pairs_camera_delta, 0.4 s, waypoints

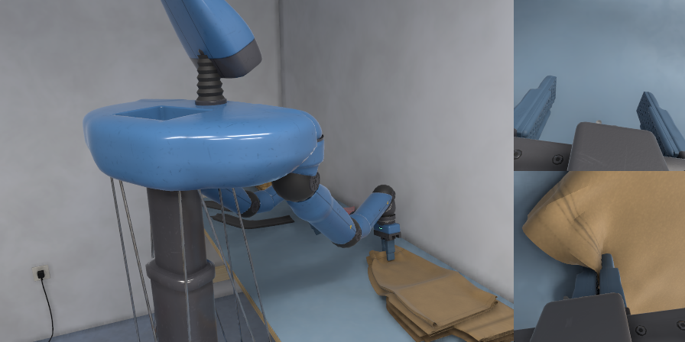R 473 305 1621, 12 99 10, 34 6 -94, 7. L 273 223 1790, 43 89 -17, -71 22 -67, 93. Base. Camera 788, -5 -96 -28

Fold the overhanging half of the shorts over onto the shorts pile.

R: position x=+6 y=-26 z=-28 rotation rx=+2.3 ry=+0.2 rz=-1.2 grip=-3 | L: position x=+0 y=+0 z=+0 | base forward=+0 left=+0 turn_left=+0.0
